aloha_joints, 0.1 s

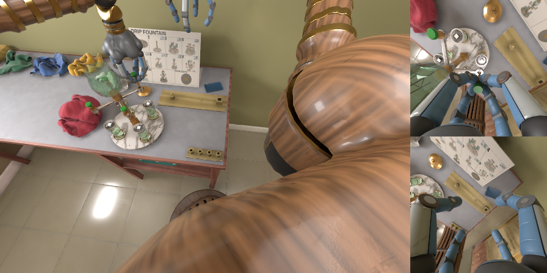R joints 55 107 -85 83 -74 96 -15, 740 -400 1267, 0 0 -100, -70 -71 0, 108, tips 0 -64 178, 64 0 179, 0 64 178, -64 0 179. L joints 10 104 -97 82 -77 89 30, 696 -80 1153, 0 8 -100, 76 -65 -6, 12, tips 0 16 178, 15 0 178, 0 -16 178, -17 0 178. Torso joints 385. Base. Camera 92 -39 1610, 39 -26 -89, -55 -83 0
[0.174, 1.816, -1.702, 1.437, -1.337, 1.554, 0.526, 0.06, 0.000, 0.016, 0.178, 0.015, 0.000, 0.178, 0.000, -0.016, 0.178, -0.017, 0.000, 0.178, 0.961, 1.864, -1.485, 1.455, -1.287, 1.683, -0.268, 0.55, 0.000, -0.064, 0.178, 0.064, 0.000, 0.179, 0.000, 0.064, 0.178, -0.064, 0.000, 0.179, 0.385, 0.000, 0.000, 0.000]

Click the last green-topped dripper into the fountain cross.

[0.176, 1.807, -1.704, 1.440, -1.342, 1.543, 0.527, 0.00, -0.001, -0.012, 0.158, -0.024, 0.001, 0.146, 0.000, 0.025, 0.146, 0.024, -0.001, 0.145, 0.962, 1.864, -1.485, 1.455, -1.287, 1.683, -0.268, 0.55, 0.000, -0.064, 0.178, 0.064, 0.000, 0.179, 0.000, 0.064, 0.178, -0.064, 0.000, 0.179, 0.385, 0.000, 0.000, 0.000]
